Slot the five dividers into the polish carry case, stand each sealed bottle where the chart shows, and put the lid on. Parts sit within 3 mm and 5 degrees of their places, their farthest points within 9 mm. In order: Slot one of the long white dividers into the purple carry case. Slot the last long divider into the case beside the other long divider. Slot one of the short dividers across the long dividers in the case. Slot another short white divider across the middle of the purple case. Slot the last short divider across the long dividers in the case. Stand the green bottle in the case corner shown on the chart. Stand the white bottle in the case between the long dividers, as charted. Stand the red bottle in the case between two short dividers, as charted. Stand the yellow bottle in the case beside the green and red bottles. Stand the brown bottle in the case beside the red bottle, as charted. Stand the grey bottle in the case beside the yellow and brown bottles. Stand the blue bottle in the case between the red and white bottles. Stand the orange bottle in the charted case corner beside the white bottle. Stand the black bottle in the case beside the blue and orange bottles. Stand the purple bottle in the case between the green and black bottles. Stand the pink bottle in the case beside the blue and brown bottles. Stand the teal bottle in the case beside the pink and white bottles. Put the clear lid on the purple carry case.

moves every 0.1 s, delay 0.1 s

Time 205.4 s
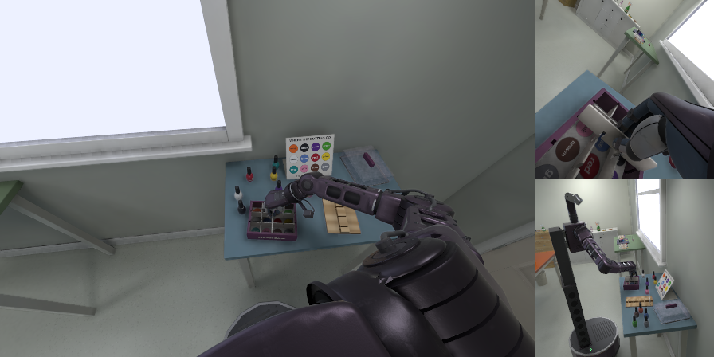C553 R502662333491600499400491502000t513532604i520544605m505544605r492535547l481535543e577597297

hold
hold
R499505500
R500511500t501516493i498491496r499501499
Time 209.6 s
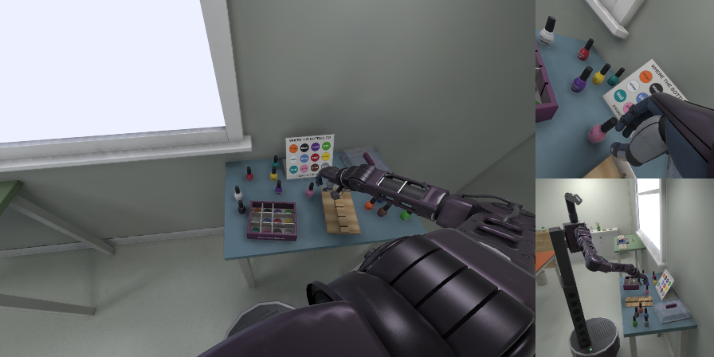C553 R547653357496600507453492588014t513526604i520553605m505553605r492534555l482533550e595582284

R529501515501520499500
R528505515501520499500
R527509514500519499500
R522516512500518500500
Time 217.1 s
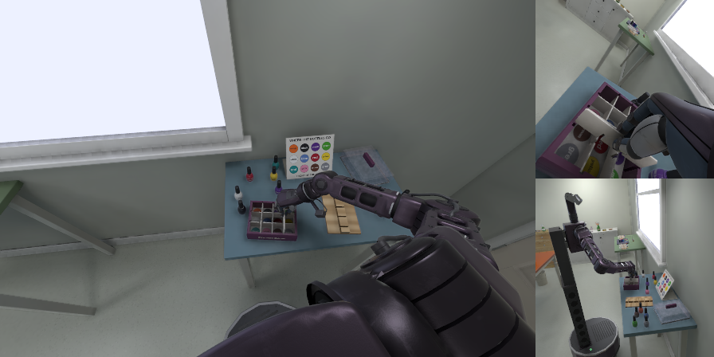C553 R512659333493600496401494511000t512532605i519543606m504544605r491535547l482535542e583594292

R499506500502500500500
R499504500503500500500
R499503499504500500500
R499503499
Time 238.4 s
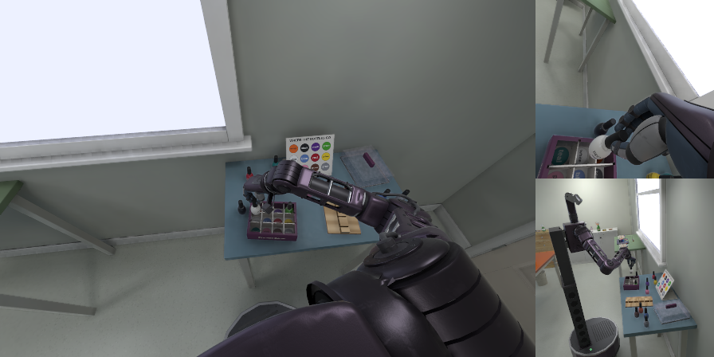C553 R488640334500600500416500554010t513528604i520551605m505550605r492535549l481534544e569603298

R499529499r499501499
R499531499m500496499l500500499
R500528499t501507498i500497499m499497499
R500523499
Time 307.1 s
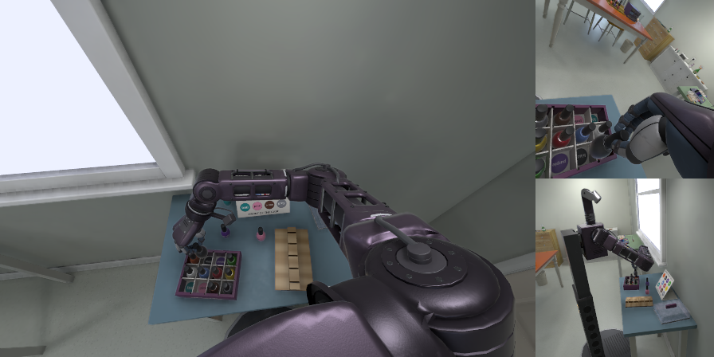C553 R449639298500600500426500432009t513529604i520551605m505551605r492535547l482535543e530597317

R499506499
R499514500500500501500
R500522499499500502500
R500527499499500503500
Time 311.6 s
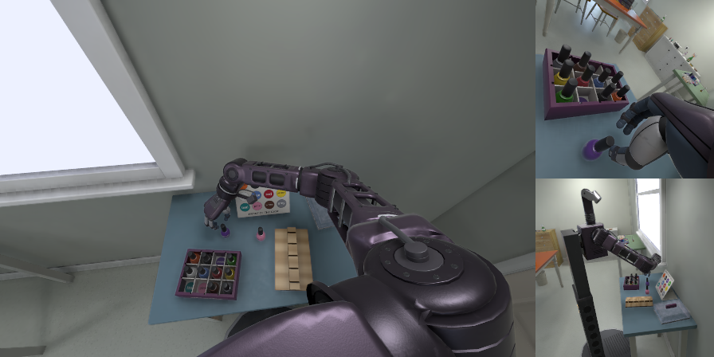C553 R460654322500600500421500439023t513522604i520558605m505557605r491533555l482534549e537597316

R501512498
R501515498t500502501i500497501m500497500l501499501
R500514499t500503500i499499500m500497499
R500510499t500502500i500497500m500498500
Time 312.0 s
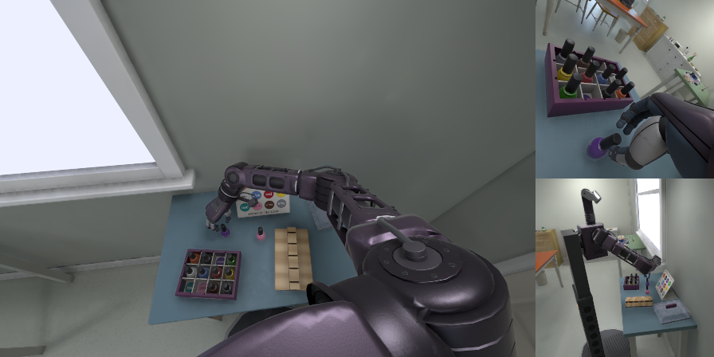C553 R460658322500600499421500439023t513522604i520557605m505557605r491533555l482533549e536599315

R500505499t500504499i499497499m500497499
Rt500499500i501500500m500501500
Rt500504499i500499499m500498499
Rt500503500i500496500m500496500
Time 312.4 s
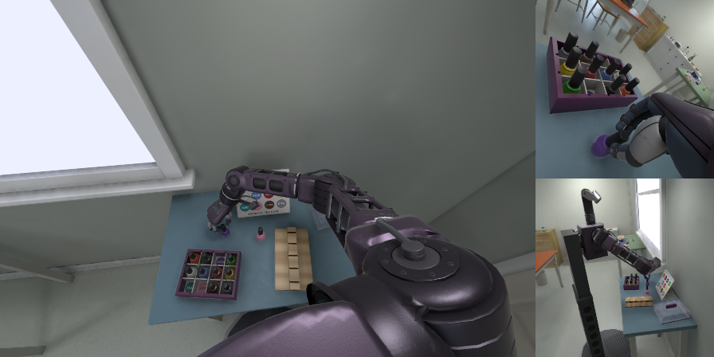C553 R461661322500600499421500439016t513525604i520554605m505554605r491533555l482533550e536600314

Ri500496501m500496501
Rt500502501i500497501
Rt500501500i500501500m500500499
R499500499t500505498i499500498m500499498r500501498l500500498
Ri499500499r500500497
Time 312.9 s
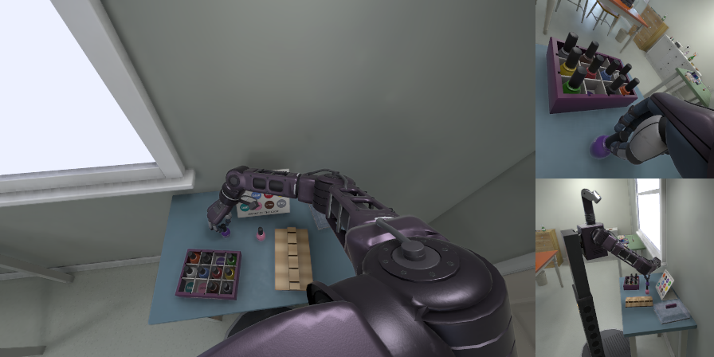C553 R461661322500600500421500439012t513527605i520551606m506552606r491533555l482533550e536600314

R499499499t500506498i500496499m500495499
R500493499t500506499r500500498l501500498
R500487498t500507499i500495499m499494499r500500498
R499480493i499497499r500500498l501501498
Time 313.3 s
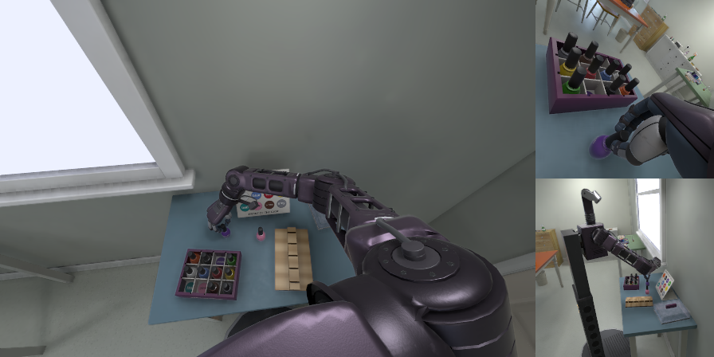C553 R461661322500600500421500439010t513528604i520551605m506551605r492533553l482533548e536600314

R498476485500499500500r500500498l500500498
R498472476500497500500m500496498r500500498l500500498
R498470468500496500500t500508497r500500498l500500498
R498470464500496500500t500509497i500496499m500495498r500501498
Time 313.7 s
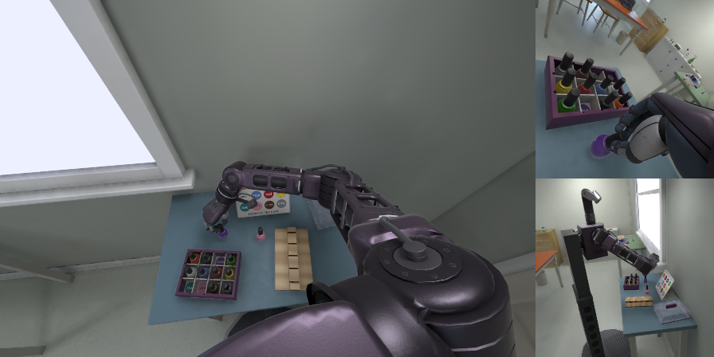C553 R460651316500600500422500437010t513528604i520551605m505551605r492533550l482533545e539597316

R497471464500497500500t500510497l500501499
R497476468500497499500t500511497i499495499m500494498r500501499
R498482473500497499500m500493497r500501499l500501499
R498492480t500510497
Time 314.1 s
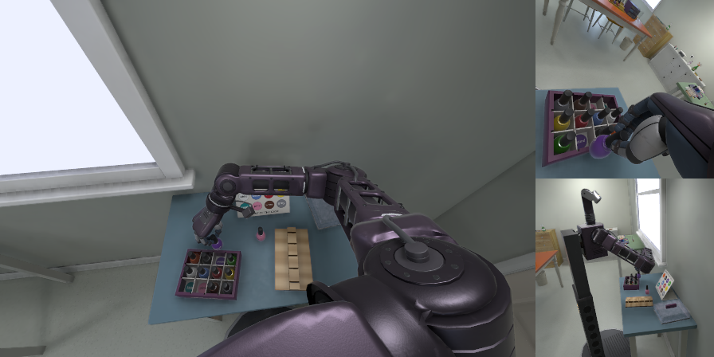C553 R459641304500600501425500434009t513529604i520550605m505551605r492534548l482534544e540595317

R499501488499499500500t500508497i499497499m500494497r500501499l500501499
R499504494t500506498m500495498
Rt500505498i500498499m500496498l500500501
Rr500500501
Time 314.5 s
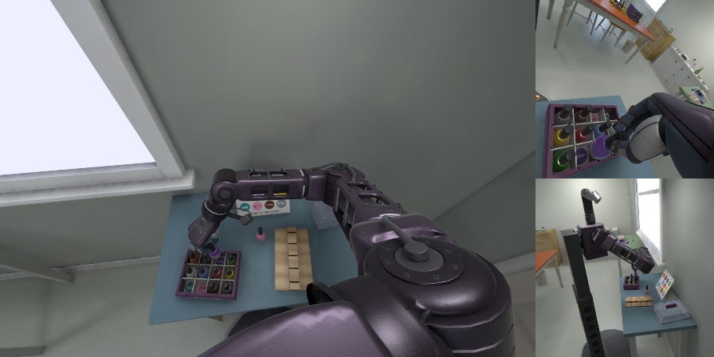C553 R459639297501600500426500432009t513528604i520550605m505550605r492535547l482535543e540596317

Rt500507498
Rt500510497i499497499m500495498
R499503499t500512496i499496499m500494497r499501500
R499510499r499501499l500500499
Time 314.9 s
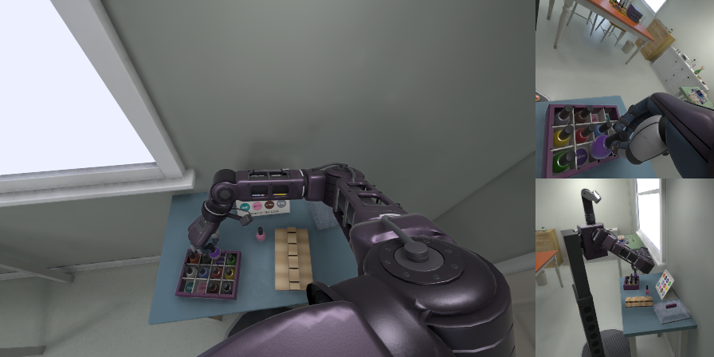C553 R459639297501600500426500432009t513528604i520550605m505550605r492535548l482535544e540596317

R499518499
R499524499500500501500e501506495
R499528499
R500531499
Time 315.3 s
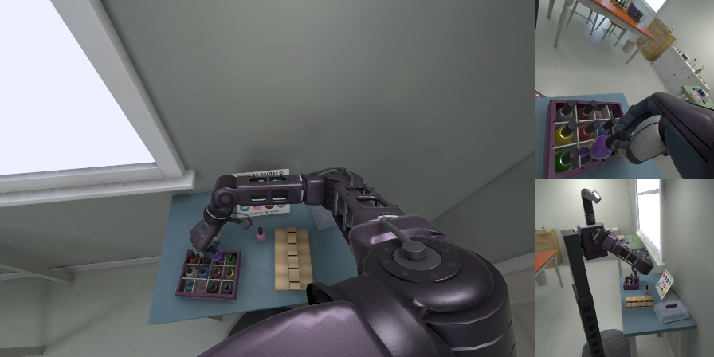C553 R459645297500600500427500432009t513529604i520550605m505551605r491536547l481535543e540598315

R500528499
R500524499
R499517499
R499511499
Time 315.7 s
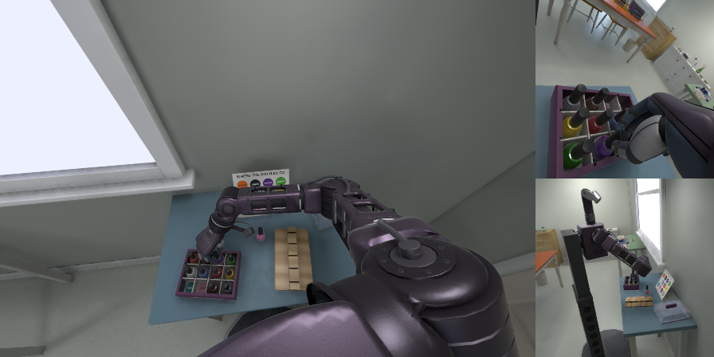C553 R459657297500600500427499432009t513529604i520550605m505551605r491536547l481535543e539602312

R499506499
hold
hold
Rt500508497i499497499m500495498
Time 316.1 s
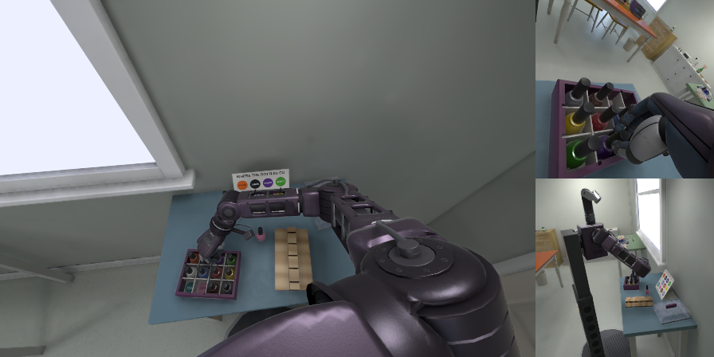C553 R459660297500600500427499432009t513529604i520550605m505551605r491536547l481535543e538603311

Rt500503500i500499500m500498500
Rt500499500i500501500m500501500
R500501499t500497500i500504500m500503500
Ri500504500m500504500
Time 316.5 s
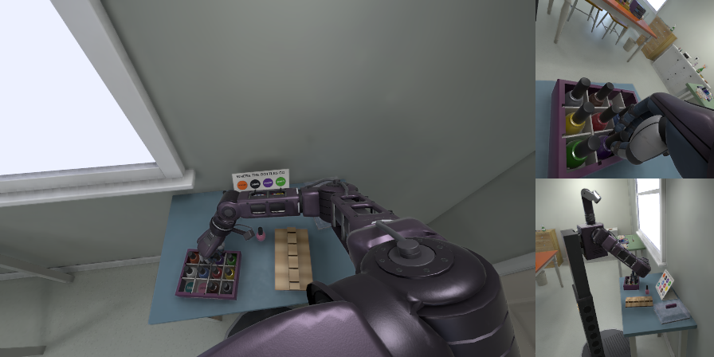C553 R459660297500600500427500432011t512527604i520550605m505551605r491536547l481535543e538603311

Rt500498500
hold
Rt500499500i500501500m500501500r500499502l500500501
R500499499t500497500i500503500m500503500r500498503l500499503
R500493499t500497500r501497504l501498504
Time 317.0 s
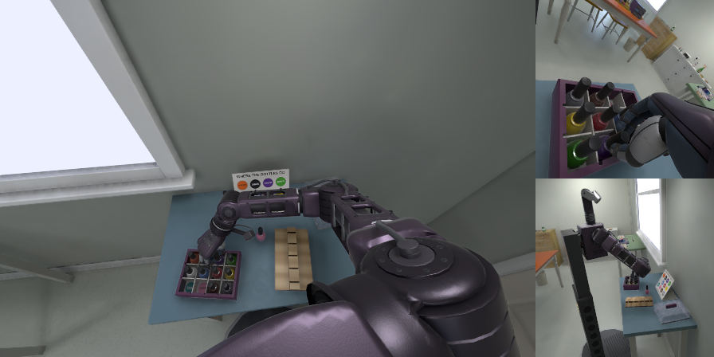C553 R459660297500600500427500432017t512525604i520554605m505555605r491536548l481535543e538603311

R501486500t500497500r500499505l501499504
R509482506500501500500
R519482513500502500500r500501503l500500502
R532488521500503500500r500500502
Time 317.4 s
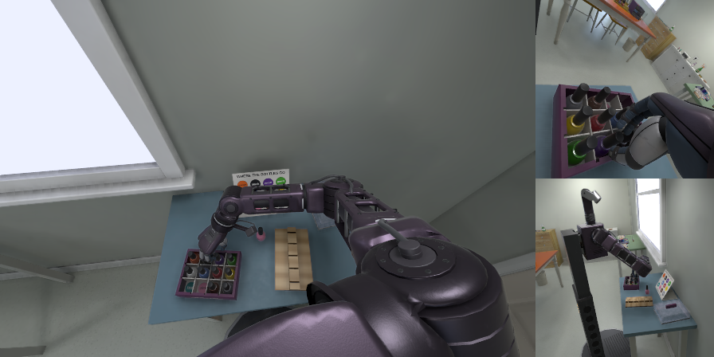C553 R462655299500600500426500433023t512521604i520557605m505558605r491534553l482533548e541602312

R541495527500503500500l500500501
R545500530500503499500r500500501l501500501
R544501529500503499500
R539501526500503499500
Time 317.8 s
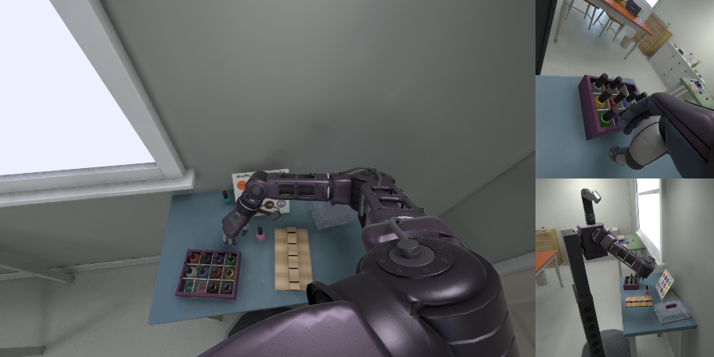C553 R476653309500600500423500436023t512521604i520557605m505558605r491534555l482533549e555596313

R532502521500503500500
R523502515
R515502509
R507501505
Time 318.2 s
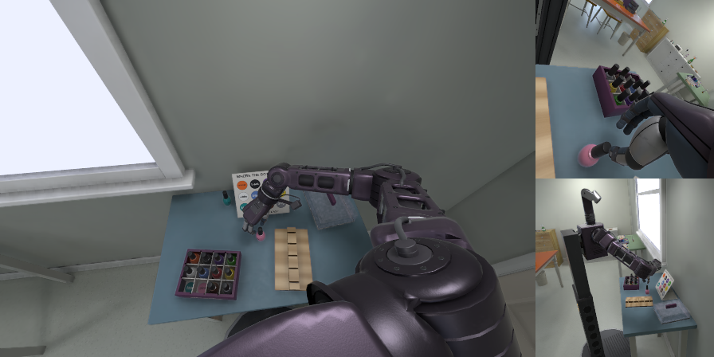C553 R490654318500600500421499439023t512521604i520557605m505558605r492534555l482533550e565591311

hold
hold
hold
R500504498
R500509498
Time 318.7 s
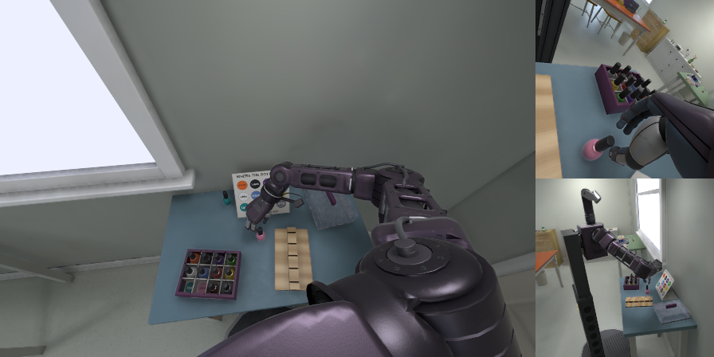C553 R492654319500600500421500439023t512521604i520557605m505558605r492534555l482533550e566591311

R500513498
R500515499t500501500i500499500m500499500
R500513499t501504500i500498500m500498500
R499510499t500503500m500497500
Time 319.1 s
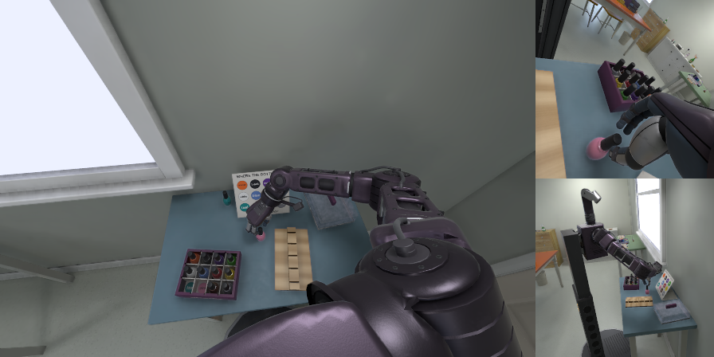C553 R492659319500600500421500439023t512521604i520557605m505557605r492534555l482533550e565593310

R499505499t501503500
Rt500499500i500501500m500501500
Rt500503500i500498500m500498500
Ri500496500m500495500
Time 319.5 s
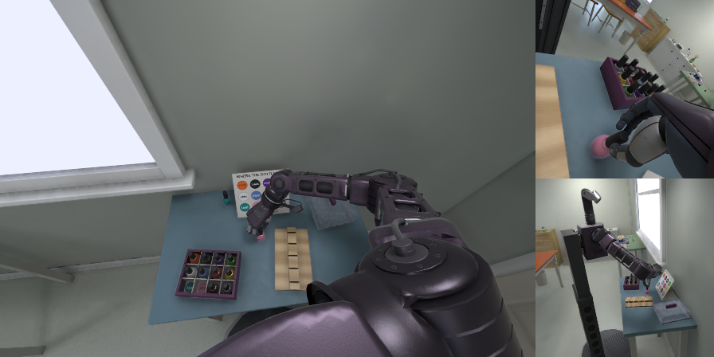C553 R492661319500600500421500439019t513524604i520556605m505555605r492534555l482533550e564594310

Rm500495500
Rt500499500i500499500m499500500
Rt500504499i500499499m500499499
Rt500506499m500498499r500500497l500500498
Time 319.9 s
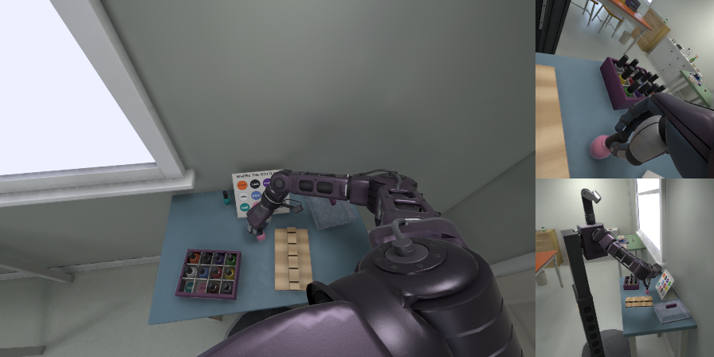C553 R492661319500600500421500439013t513526604i520552605m505552605r492534555l482533550e564594310

Rt500505499i500499500
R499496499i500499500l500500498
R499490499t500504499i499497500m500497499r500500498l500500498
R497481498500501499500t500505498i499497499m500496498r500500498
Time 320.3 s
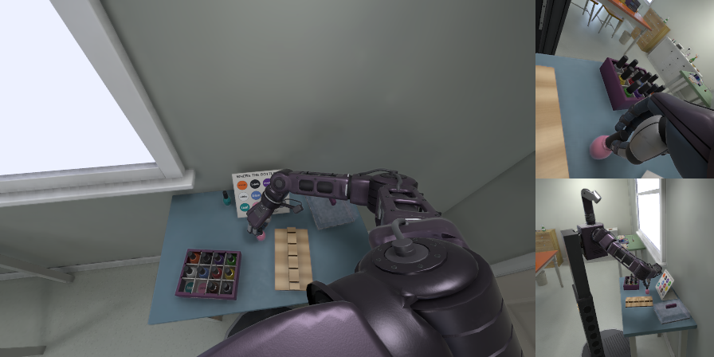C553 R492660319500600500421500439011t513529604i520552605m505552605r492534553l482533547e564594310

R494473495t500506498r500500498l501501498e506487506
R486468489500502500500i500497499r500500498l501501498e502488507
R475467482500503500500t501508498m500496499r500500498e495493508
R463470476500504500500t501509497i499496499m500495498r500500498l500500498
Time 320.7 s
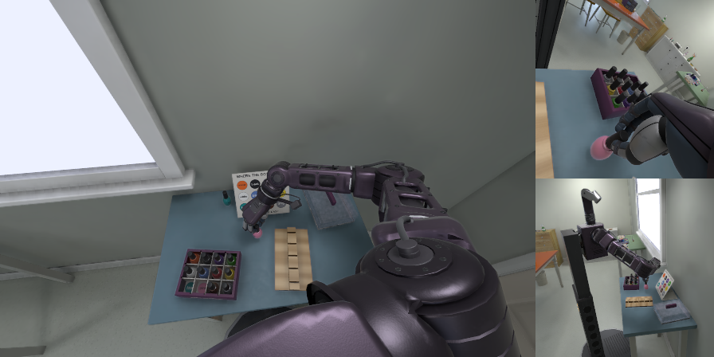C553 R488649316500600500420500441010t513529604i520551605m505551605r492534550l482534545e565590312

R455476474500504500500i499496499r500501498
R451480473500504500500t500509497m499494498l500501499
R450483473500504500500
R452483470500504500500
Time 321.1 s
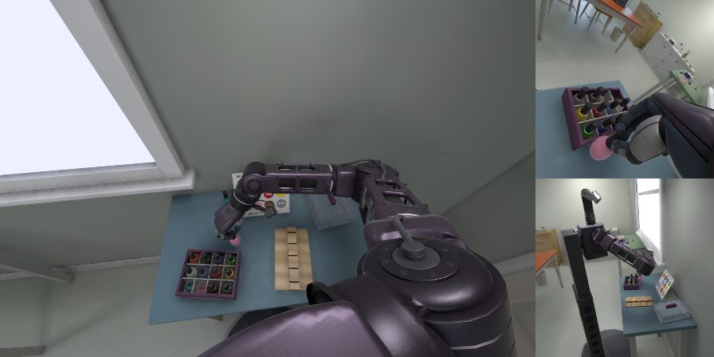C553 R473640307501600500417501445009t513529604i520551605m505551605r492535548l482534543e555592316

R456483466500504500500i499495499r500501499
R462485461500504501500
R469489456500504501500
R478497456500504500500
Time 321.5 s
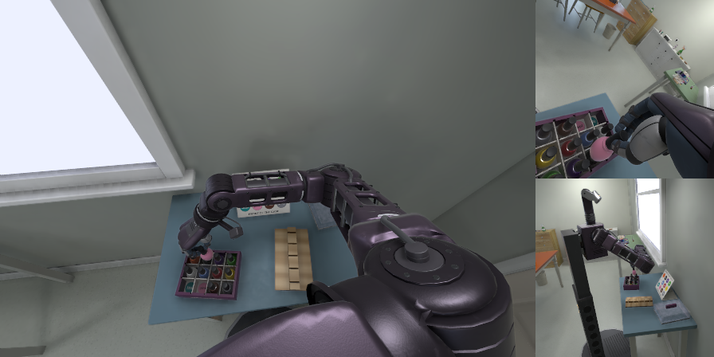C553 R453633292501600500413501450009t513529604i519551605m505551605r492536547l482535543e538596316

R487507462500503500500
R494513474500502500500
R498515486
R499512494
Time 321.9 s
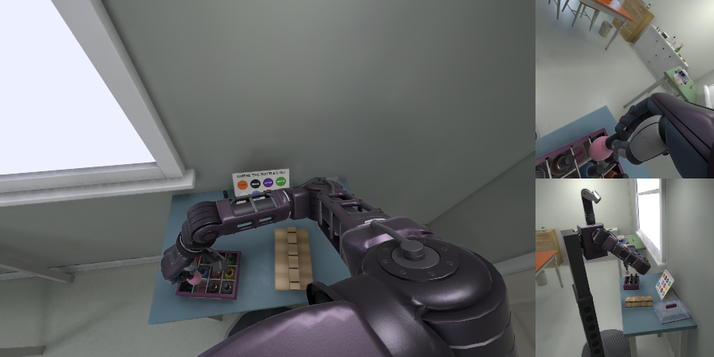C553 R449636278501600500412501453009t513529604i519551605m505551605r492536547l482535543e530603312

R499506498
hold
hold
hold
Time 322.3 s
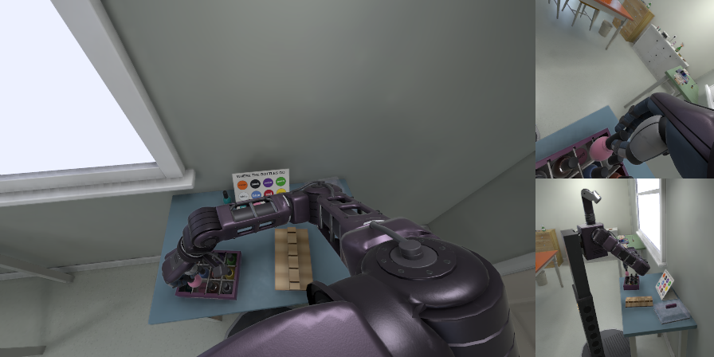C553 R448639278501600500412501453009t513529604i519551605m505551605r492536547l482535543e530604310

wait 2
R500500500
Rt499509498i500495498r499501499
hold
R499500499
hold
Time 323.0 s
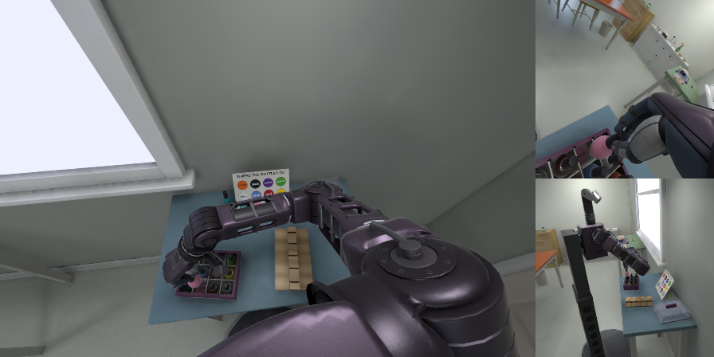C553 R449639278501600500412501453009t512529604i520550605m505551605r491536547l482535543e530604310

R499501499t500508497i499498499m500496498
R499506499t500507497
R499513499t500506498m501497499
R499521498499500500500t501508497m500496498
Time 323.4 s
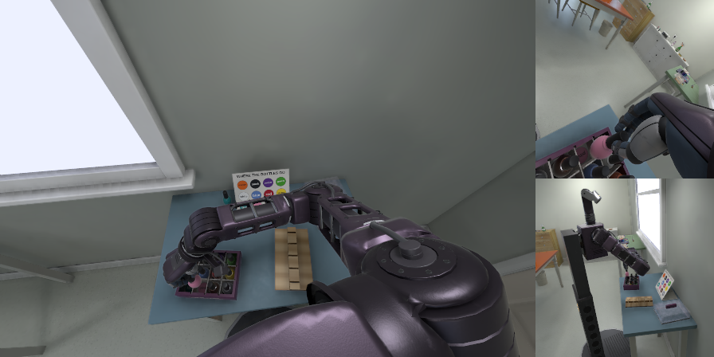C553 R448641278501600500412501453009t512529604i520550605m505551605r491536547l482535543e530604310

R499527498t501509497i500496499m500495498
R499530499t501510497m500494498
R499530499
R499526499i499496499
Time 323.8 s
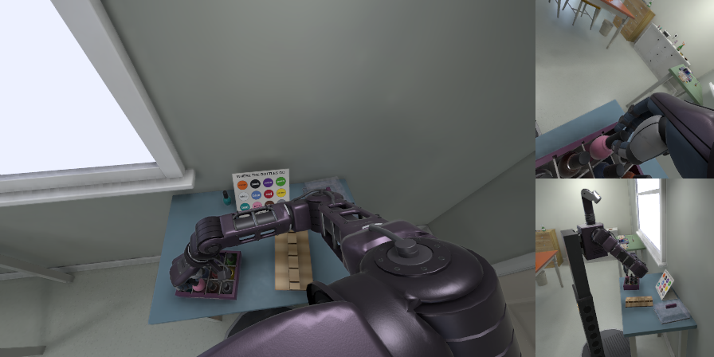C553 R448652278501600499412500453009t512529604i520550605m505551605r491536547l482535543e531608307

R499521499
R500515500
R500509499
R500504499
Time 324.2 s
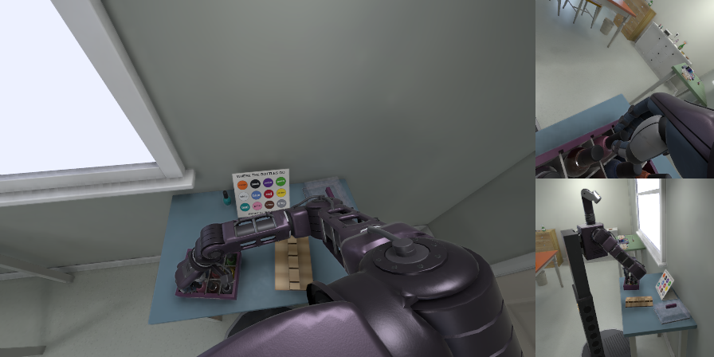C553 R448660278501600499412500453009t512529604i520550605m505551605r491536547l482535543e532610304

hold
R499502500
R499502500
hold
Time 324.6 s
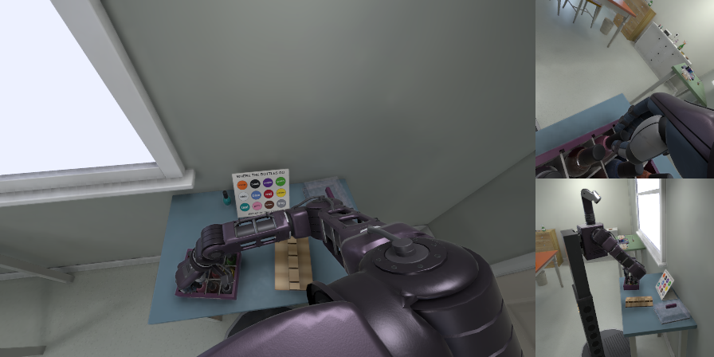C553 R448660278500600499412500453009t512529604i520550605m505551605r491536547l482535543e532610304

Rt501505499i499498499m500497499
Rt499500500i500499500m500499500
Rt500498500i500502500m500502500
Rt500497500i500504500m500504500
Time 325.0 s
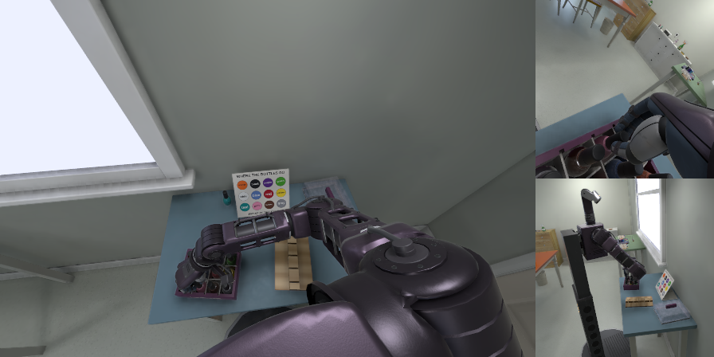C553 R448660278500600499412500453010t512528604i520550605m505551605r491536547l482535543e532610304

Ri500504500m500504500
hold
hold
hold
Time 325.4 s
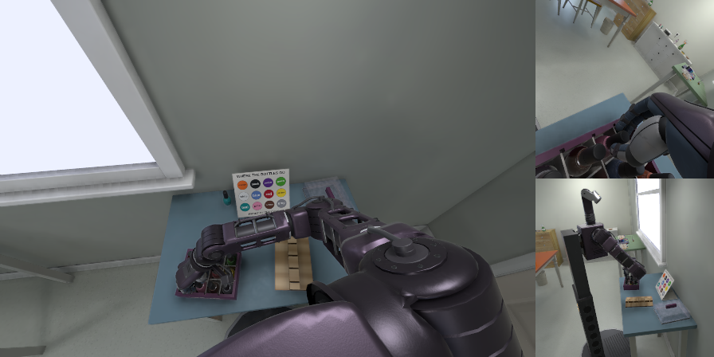C553 R448660278501600499412500453017t512525604i520554605m505555605r491536547l482535543e532610304

R499496499t500497500i500503500m500502500r500499503l500499501
R499490499l501498503
R500484504500502500500t500497500m500502500r500498506l500499505
R501481513501504500500r500500503l500499503
R503482525503508500500r500500503
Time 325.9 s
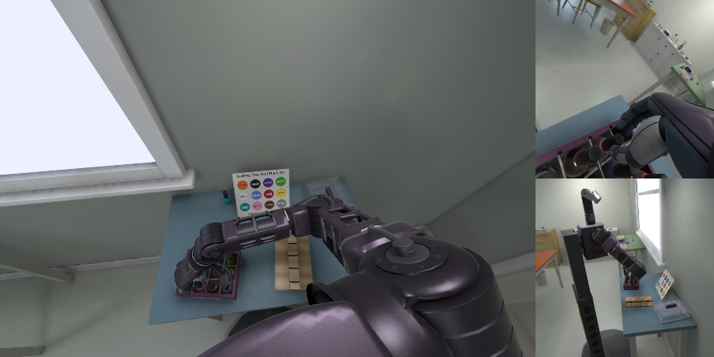C553 R448657278501600499411500454022t512522604i520557605m505557605r491535550l482533546e532609305

R504489537506512500500l500500501
R505496546507516500500r500500502
R506500549507517500500l501500501
R506501550508517500500l501500501
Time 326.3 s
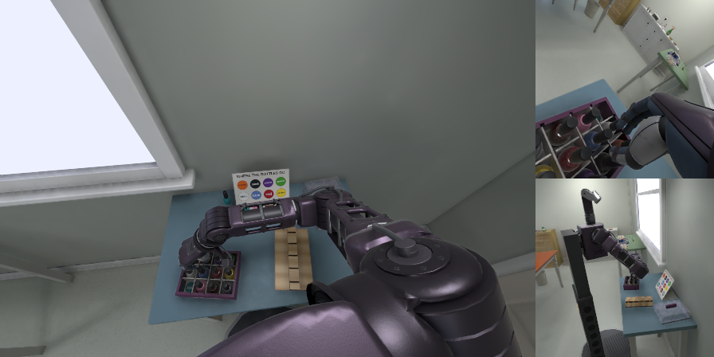C553 R450652290501600505406502466023t512522604i520557605m505557605r491535553l482533548e536606308

R506501551508518500500l500500501
R505501550508518500500r500499501l500500501
R505501550508517500500l500500501
R505501550509517500500
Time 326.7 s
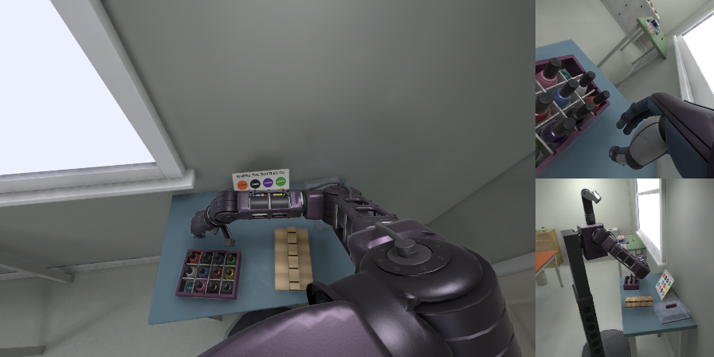C553 R453652314503599516400504494023t512522604i520557605m505557605r491535554l482533549e540605309

R505501550508518500500
R505501549508517500500
R505501548508517500500
R505501545508515500500
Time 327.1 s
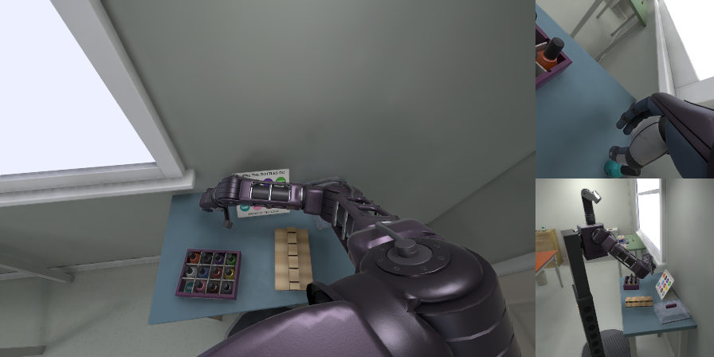C553 R455653333508597524401504516023t512522604i520557605m505557605r491534555l482533550e539604310

R504501538506512501500
R503501529504508501500
R502502520503505500500
R501502511
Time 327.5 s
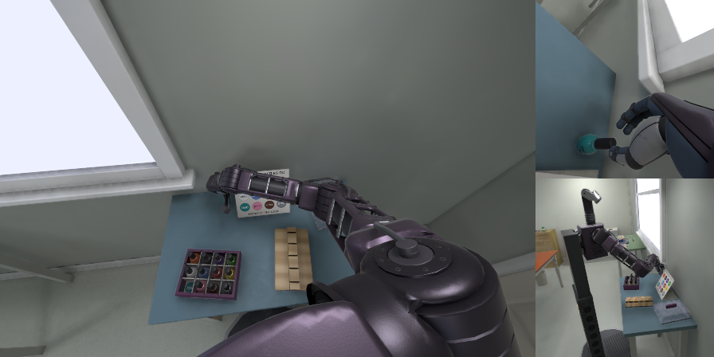C553 R457653352513594530407501536023t512521604i520557605m505557605r491534555l482533550e537604311

hold
hold
hold
hold
